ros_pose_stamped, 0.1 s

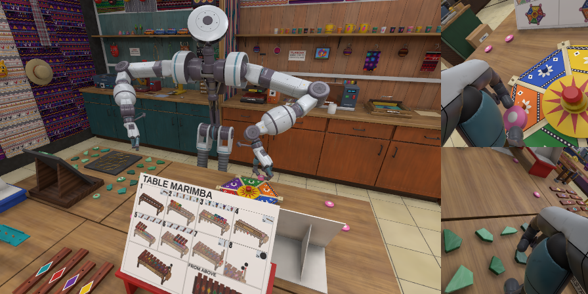R 422 -350 915, 1 0 -100, 74 67 0, 31, tips 24 22 136, 24 94 137, 9 54 93. L 395 465 866, 0 1 -100, -50 -87 -1, 20, tips 24 -30 134, 25 -84 136, 8 -55 78. Base. Camera 1439 609 1536, -85 -32 -43, -35 94 1
right_pose: {position: {x: 0.4218, y: -0.3496, z: 0.9154}, orientation: {x: 0.404, y: 0.915, z: -0.001, w: 0.004}}
right_gripper: {position: 0.0315}
right_thumb: {thumb_x: 0.0238, thumb_y: 0.0224, thumb_z: 0.1357}
right_index: {index_x: 0.0239, index_y: 0.0940, index_z: 0.1370}
right_middle: {middle_x: 0.0086, middle_y: 0.0545, middle_z: 0.0926}
left_pose: {position: {x: 0.3946, y: 0.4647, z: 0.8665}, orientation: {x: -0.966, y: 0.257, z: 0.000, w: 0.007}}
left_gripper: {position: 0.0197}
left_thumb: {thumb_x: 0.0243, thumb_y: -0.0297, thumb_z: 0.1341}
left_index: {index_x: 0.0253, index_y: -0.0842, index_z: 0.1357}
left_middle: {middle_x: 0.0085, middle_y: -0.0555, middle_z: 0.0785}
base: {forward: 0.0000, left: 0.0000, turn_left: 0.000}

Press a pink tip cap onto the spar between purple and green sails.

right_gripper: {position: 0.0313}
right_thumb: {thumb_x: 0.0243, thumb_y: 0.0224, thumb_z: 0.1358}
right_index: {index_x: 0.0240, index_y: 0.0934, index_z: 0.1365}
right_middle: {middle_x: 0.0086, middle_y: 0.0546, middle_z: 0.0926}
left_pose: {position: {x: 0.3725, y: 0.4017, z: 0.8625}, orientation: {x: -0.966, y: 0.257, z: 0.003, w: 0.005}}
left_gripper: {position: 0.0047}
left_thumb: {thumb_x: 0.0262, thumb_y: -0.0463, thumb_z: 0.1281}
left_index: {index_x: 0.0287, index_y: -0.0685, index_z: 0.1285}
left_middle: {middle_x: 0.0085, middle_y: -0.0555, middle_z: 0.0784}
base: {forward: 0.0001, left: -0.0001, turn_left: 0.000}
